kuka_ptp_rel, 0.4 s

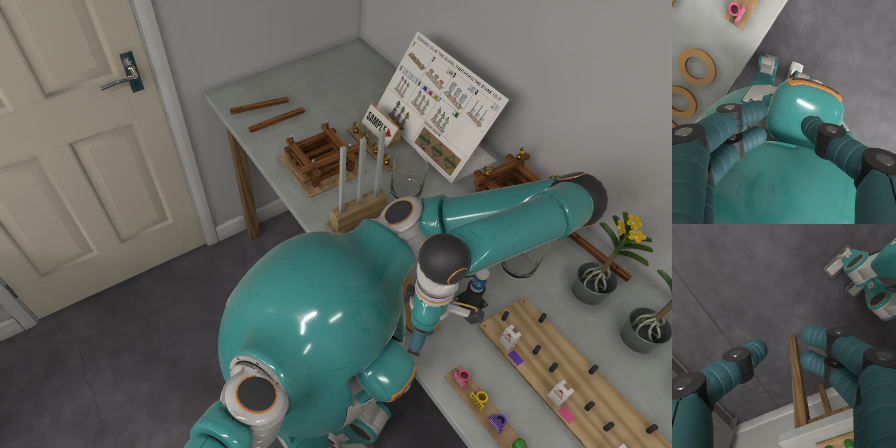R joints 95 102 -68 134 112 -90 -80, 305 -313 206, -1 -1 -100, -70 71 0, 25, tips 0 -22 146, 12 21 147, -12 20 146. L joints 128 49 -54 126 -44 95 39, 182 43 345, 0 -1 -100, 25 -97 1, 26, tips 0 22 146, 12 -21 147, -12 -22 147. Torso joints 474. Base. Camera 318 -386 1178, -38 50 -78, 79 62 1

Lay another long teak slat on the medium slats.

R: PTP_REL {A1 0.03, A2 -0.07, A3 0.01, A4 0.01, A5 0.01, A6 -0.03, A7 0.09}
R: GRIP(25.2)
L: PTP_REL {A1 -0.01, A2 1.27, A3 -0.24, A4 0.78, A5 0.38, A6 -0.27, A7 1.85}
L: GRIP(26.7)
